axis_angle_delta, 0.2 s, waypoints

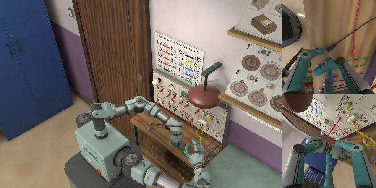R 481 -268 215, 61 78 14, 9 11 -99, 40, tips 0 -27 146, 24 14 146, -25 14 146. L 534 -102 41, 23 14 -96, 81 52 27, 29, tips 0 -28 102, 17 -10 147, -17 -9 146. Base. Camera -456 -954 1551, 49 60 -63, 73 -68 -7

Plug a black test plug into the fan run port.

right position: 0.0 0.0 0.0; gripper: 3.9; thumb: 0.0 0.1 0.0; index: 0.0 0.0 0.0; middle: 0.0 0.0 0.0
left position: 1.2 0.5 -2.2; rotation: 0.03 0.03 1.00 2.0; thumb: 0.0 0.0 -0.1; index: 0.1 0.0 -0.1; middle: -0.1 0.0 -0.1
base: 0.0 0.0 0.0
